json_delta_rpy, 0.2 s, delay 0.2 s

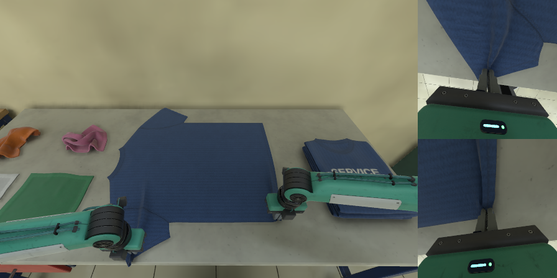R 394 -240 815, 0 0 -100, 1 -100 0, 3. L 290 235 814, 0 0 -100, -1 -100 0, 3. Base. Head 0 46. Camera 134 0 1469, 70 0 -72, 0 -100 0

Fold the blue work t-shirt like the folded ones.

{"right": {"position": {"x": 1.9, "y": 0.0, "z": 7.5}, "rotation": {"roll": 0.0, "pitch": 1.5, "yaw": -0.1}, "grip": 0.02}, "left": {"position": {"x": 4.2, "y": 0.1, "z": 14.1}, "rotation": {"roll": 0.0, "pitch": 2.0, "yaw": 0.1}, "grip": 0.02}}
